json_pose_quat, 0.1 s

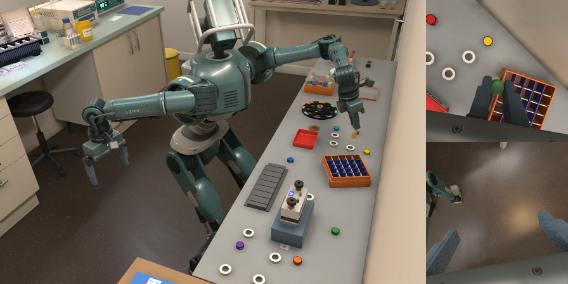R 57 -590 192, 0 0 -100, 0 -100 0, 110. L 540 139 165, 22 23 -95, 71 -70 0, 17. Base. Camera 940 -1110 915, -55 63 -55, 77 63 -5
{"right": {"position": [0.057, -0.590, 0.192], "rotation": [0.000, 1.000, 0.000, 0.001], "gripper": 0.110}, "left": {"position": [0.540, 0.139, 0.165], "rotation": [0.063, -0.910, -0.381, -0.150], "gripper": 0.017}, "base": [0.000, 0.000, 0.000]}

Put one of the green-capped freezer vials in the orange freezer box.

{"right": {"rotation": [0.000, 1.000, 0.000, 0.000]}, "left": {"position": [0.540, 0.140, 0.164], "rotation": [0.063, -0.910, -0.381, -0.149], "gripper": 0.012}, "base": [0.003, -0.031, -0.032]}
